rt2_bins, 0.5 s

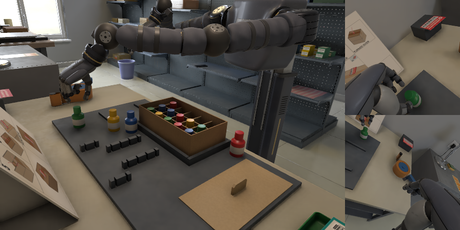R 472 -247 191, 0 0 -100, 100 0 0, 96, tips 15 -12 123, 21 106 124, 4 106 125, -13 107 122, -28 104 102. L 797 63 113, -1 -19 -98, -100 2 1, 22, tips 15 -21 124, 15 -72 126, 7 -44 74, -10 -41 66, -21 -39 60. Base. Camera 824 847 386, -38 -83 -41, -91 41 3

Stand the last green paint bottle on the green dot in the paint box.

0 128 128 128 128 128 128 0 128 128 128 128 128 128 128 128 128 128 128 128 128 128 128 130 127 121 128 129 130 198 128 128 128 128 128 128 128 128 128 128 128 128 128 128 128 128 128 128
